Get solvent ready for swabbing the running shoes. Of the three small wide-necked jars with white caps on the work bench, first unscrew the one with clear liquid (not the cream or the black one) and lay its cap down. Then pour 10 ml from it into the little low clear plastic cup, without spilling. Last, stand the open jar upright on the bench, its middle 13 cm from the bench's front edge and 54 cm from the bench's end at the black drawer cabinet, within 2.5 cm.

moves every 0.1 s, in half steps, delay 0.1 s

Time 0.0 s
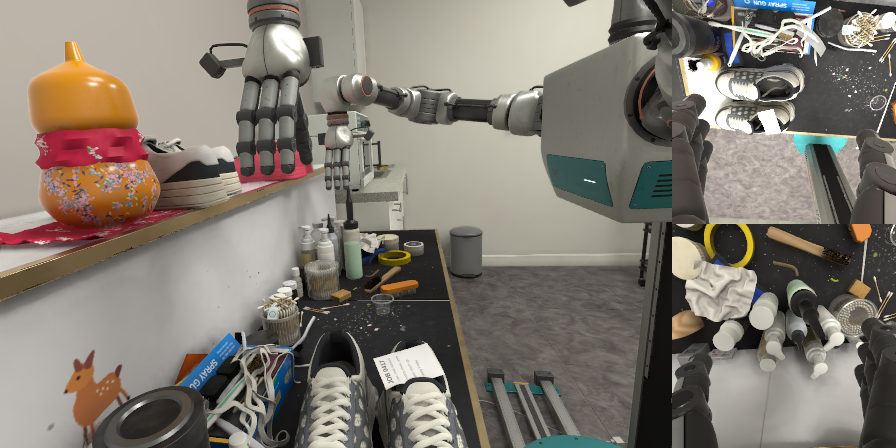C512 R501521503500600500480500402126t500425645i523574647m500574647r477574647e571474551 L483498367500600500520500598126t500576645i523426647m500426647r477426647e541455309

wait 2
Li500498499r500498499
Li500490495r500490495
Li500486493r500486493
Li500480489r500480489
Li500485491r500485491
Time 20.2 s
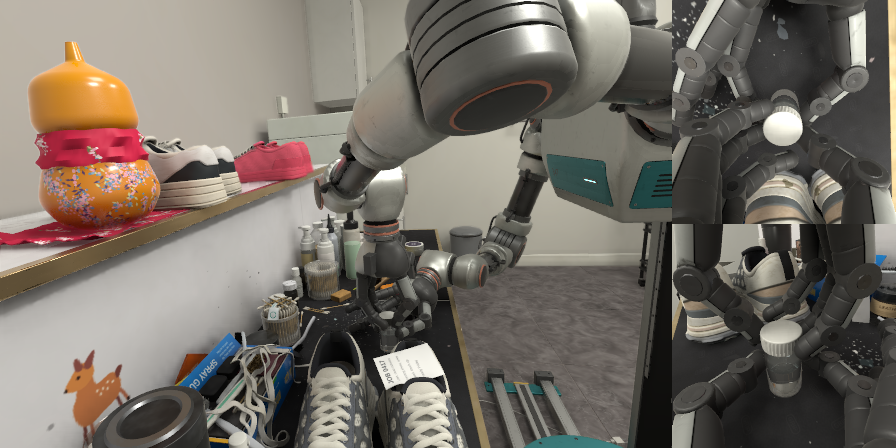C512 R516580402441517421420500560024t500478644i523583643m500519646r477583643e613578504 L515573398500600501590500456022t500519643i523483646m500479646r477508639e527481322

Rr500497501 L505498499498406499500t500474487
Ri500498501r500496502 L507496500498400499500t500473486i500520492r500500501
Ri500498501r500497501 L506496501500398500500r500501500
Rr500497501 L505496503500398500500e499488506
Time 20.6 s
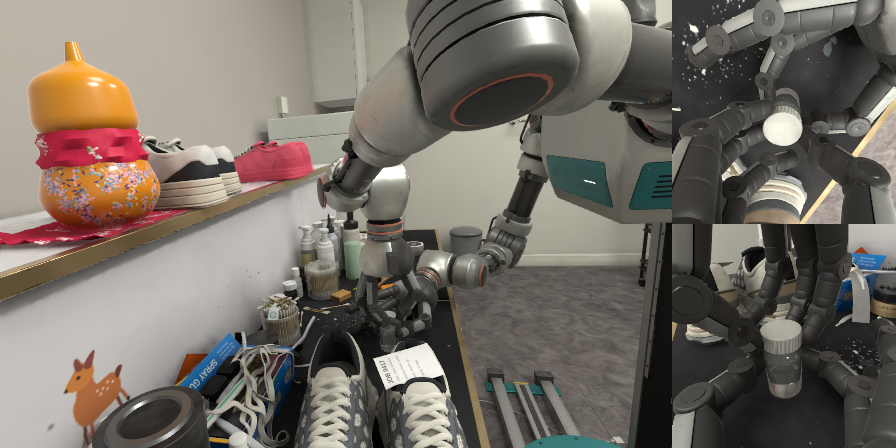C512 R516579401441517421420500560024t500478644i523579645m500519646r477579645e613579504 L516572398500600500596500528022t500519643i523482646m500479647r477508640e527480323

L505496503500400500500
L504494505500400500500
L504496505500398500500
L503496507500398500500
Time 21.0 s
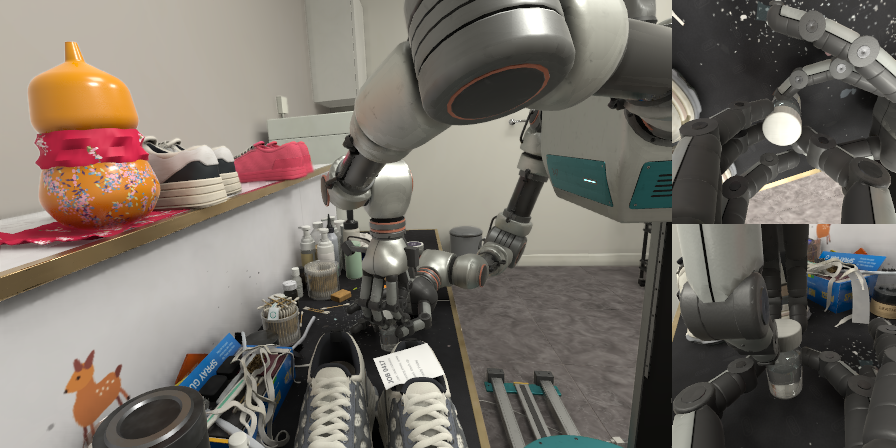C512 R516579401441517421420500560024t500477644i523578645m500519646r477577645e614578504 L517572399500600500549500587022t500519643i523482647m500479647r477508640e526479324

L503496507500400500500e498494508
L500496507500400500500
L500496507500398500500e498492508
L499496506500398500500
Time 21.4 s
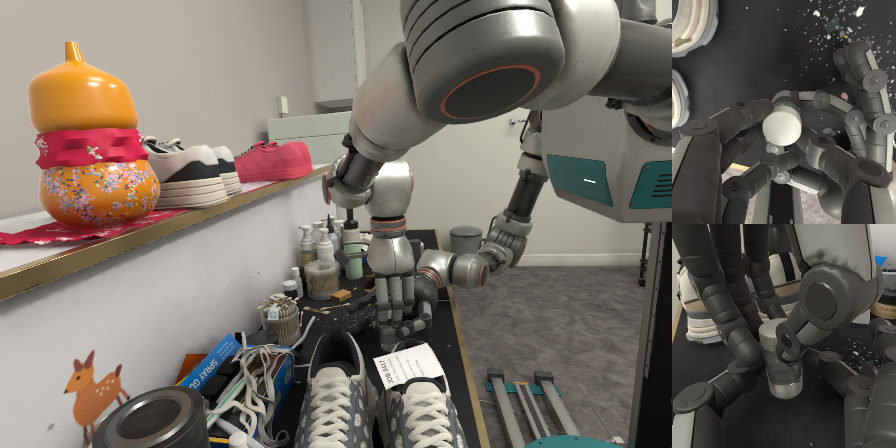C512 R516579401441517421420500560024t500477644i523578645m500519646r477577645e614578504 L517572401500600500475500597022t500518643i523482647m500479647r477508640e526478326

L497496505500400500500
L497496505500400500500t500474488i500522491m500522492e499490506
L495496504500398500500
L495496504500398500500
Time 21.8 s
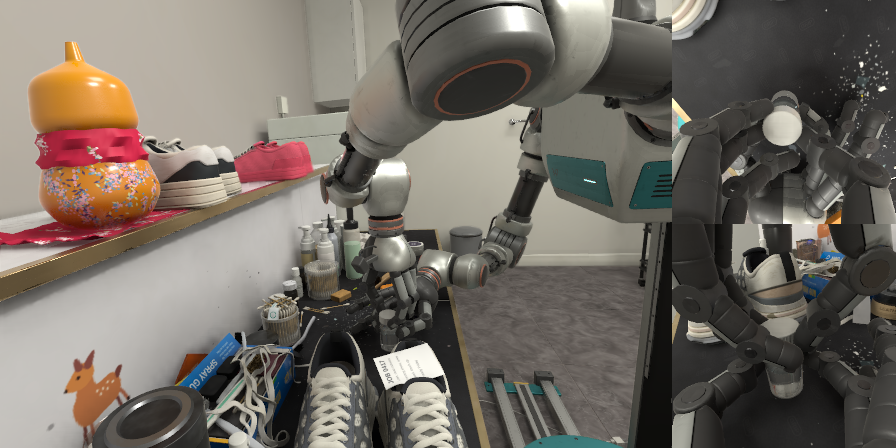C512 R516579401441517421420499560024t500477644i523578645m500519646r477577645e614579504 L516571402500600500414500552022t500519643i523483647m500479647r477508640e525477327

L493494503500400500500e500492504
L493494500500400500500
L493494500500398500500
L492496498500398500500
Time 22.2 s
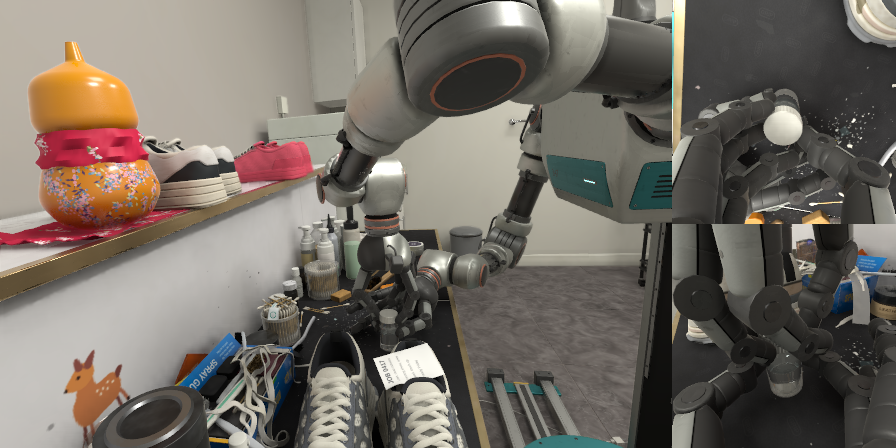C512 R516579401441517421420499560024t500477644i523578645m500519646r477577645e614579504 L515571402500600500403500477022t500519644i523483647m500479647r477508640e525477328

L493496496500400500500e501492503
L494496494499400502500e502486501
L496496495499398502500e502486501
L497498493500398500500
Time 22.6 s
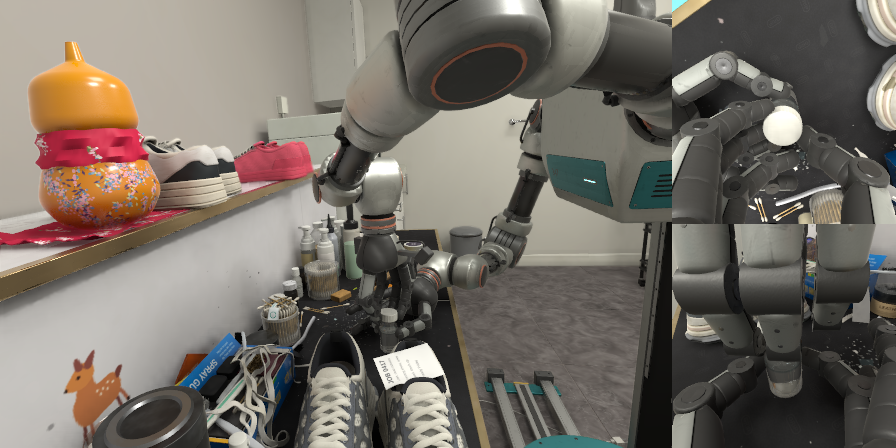C512 R516580402441517421420500560024t500478644i523578645m500519646r477577645e614579504 L514570401500600500446500416022t500519644i523483647m500479647r477508640e525475328

L497498493500402500500
L500500493500420500500
L500500496500442500500
L499498497500466500500
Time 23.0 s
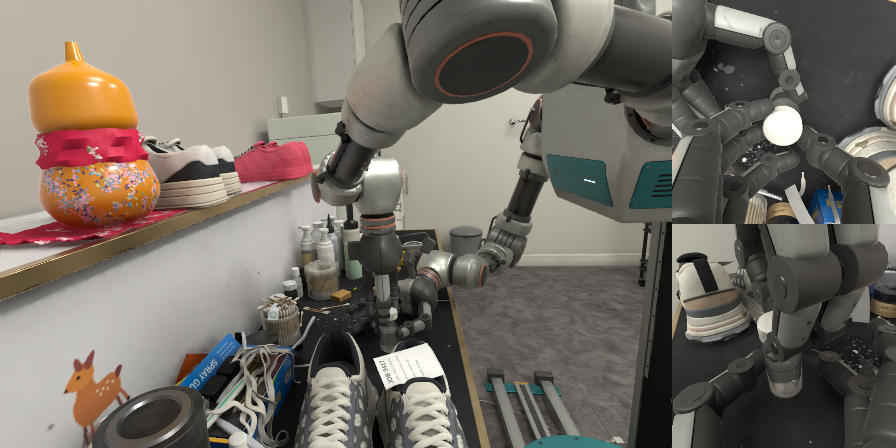C512 R516580402441517421420500560024t500478644i523578645m500519646r477577645e614578504 L513570400500600500504500400022t500519644i523483647m500479647r477508640e526474327

L500492500
L500482500
L500474500
L500478500
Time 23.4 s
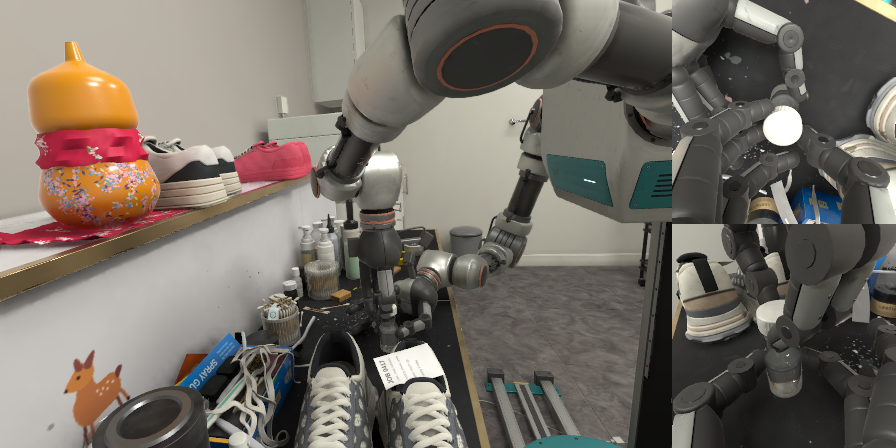C512 R516580402441517421420500560024t500478644i523578645m500519646r477577645e614578504 L513567400500600500509500400022t500519644i523483647m500479647r477508640e527472326

L500486500t500478490i500519492m500519493r500498501e503486499
L500494500t500483493i500516494m500516494r500495502
hold
hold
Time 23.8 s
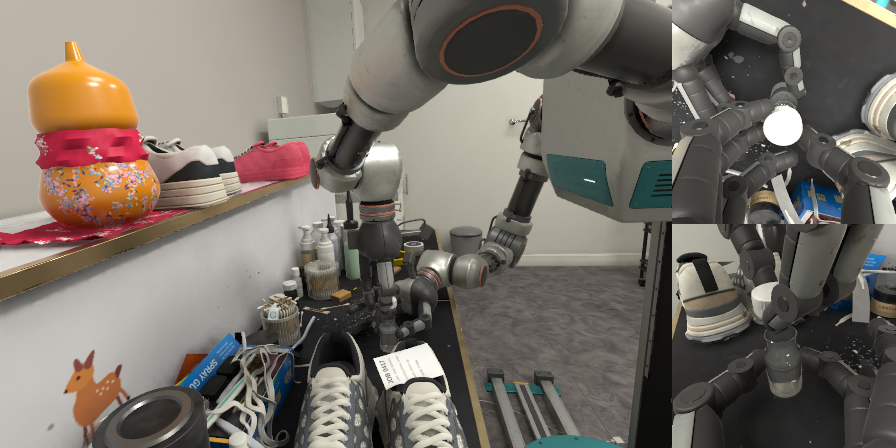C512 R516580402441517421420500560024t500478644i523578645m500519646r477577645e614578504 L513565400500600500509500400022t500519644i523483647m500479647r477505641e527470326

L506498494500506500500
L512496488500512500500
L522492479500520500500
L532492470500528500500
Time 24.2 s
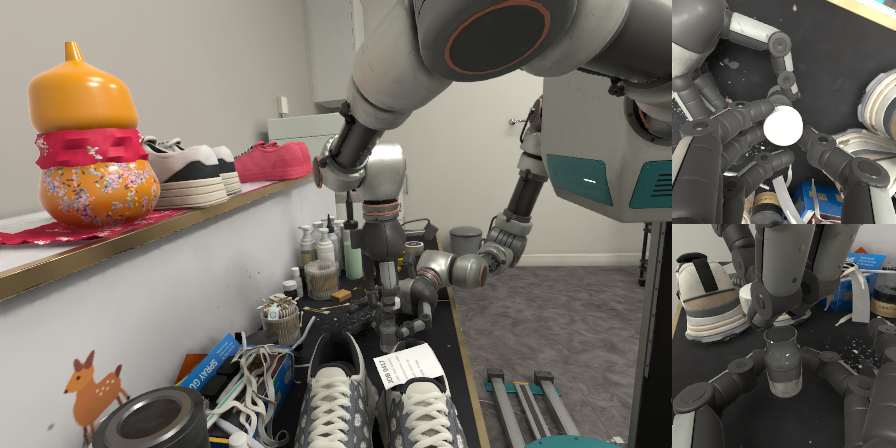C512 R516580402441517421420500560024t500478644i523578645m500519646r477577645e614578504 L516564397500600500500500400022t500520644i523483647m500479647r477504642e528470323

L536492468500534500500
L533494469500536500500
L530498474500536500500t500480492i500517493m500517494r500501500
L528500477498536499500t500481493m500516494
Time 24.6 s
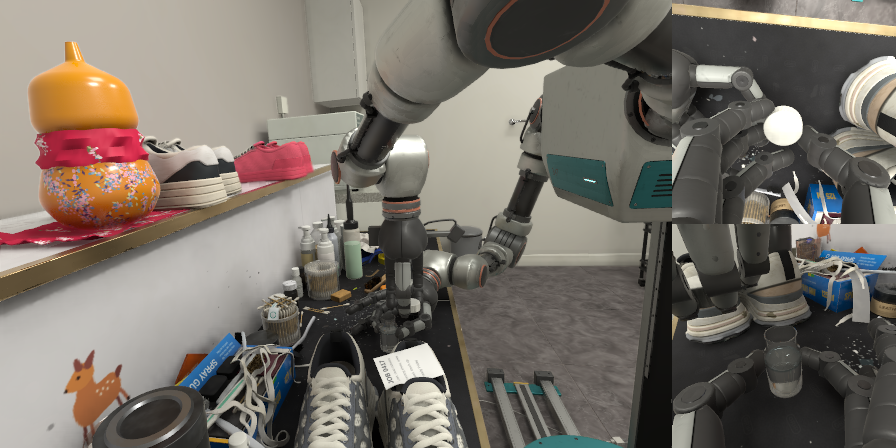C512 R516580401441517421420500560024t500478644i523578645m500519646r477577645e614578504 L523563391499600500474500404022t500520644i523483647m500479647r477504642e532470315

L526502481498536499500t500482493i500516493
L523506481501536498500
L521508485501536498500e510520476
L519510488498534499500e505524480
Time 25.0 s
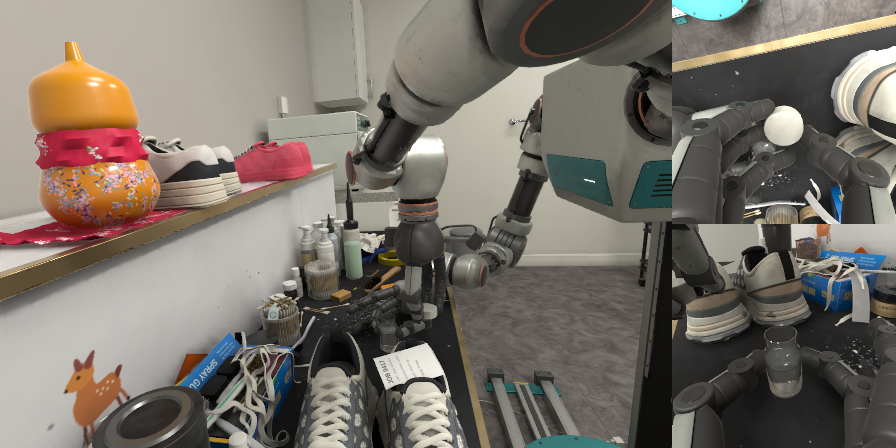C512 R516580402441517421420500560024t500478644i523578645m500519646r477577645e614578504 L529564386500600500448501415023t500520644i523483646m500480647r477504642e535472310

L515512491498534499500e503514488
L514516492500536500500e501506498
L512518496500536500500e499506497
L511518497500536500500
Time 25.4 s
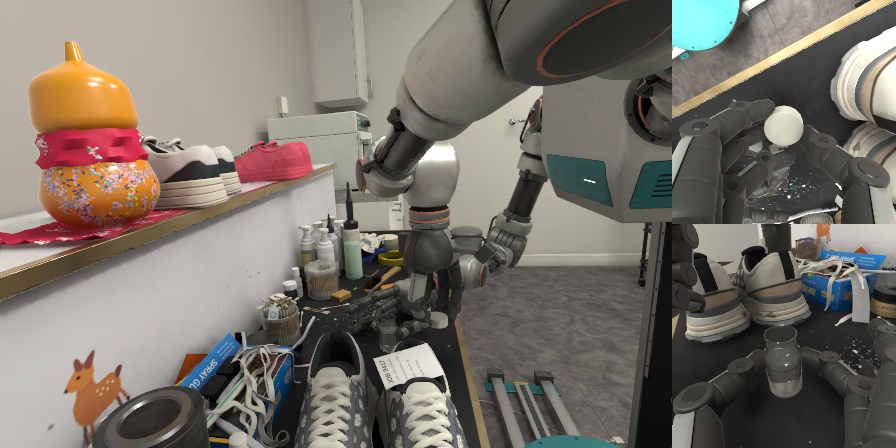C512 R516580402441517421420500560024t500478644i523578645m500519646r477577645e614579504 L532567385500600500427500432023t500520644i523483646m500480647r477504642e535475309

L507520500500536500500
L506522501500534500500
L504524505500534500500
L503526507500536500500
